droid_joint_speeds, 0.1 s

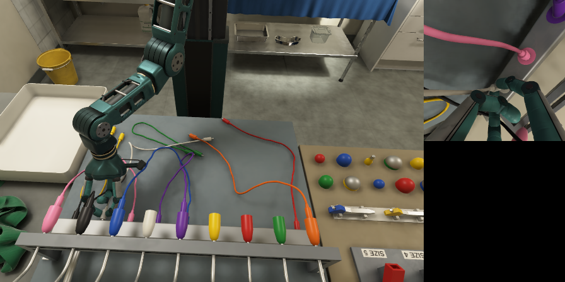R joints 31 18 72 4 -84 -30, 547 -205 903, 74 -1 -67, 67 -1 74, 21, tips 0 30 106, 11 6 149, -13 7 150. Torso joints 824. Base. Camera 780 67 1526, -61 0 -79, -3 100 3

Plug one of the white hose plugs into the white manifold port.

[-0.06, 0.13, -0.23, -0.01, 0.09, 0.05, 0.96, 0.000, 0.000, 0.000, 0.000, 0.000, 0.000, 0.000, 0.000, 0.000, 0.000, 0.000, 0.000, 0.00]
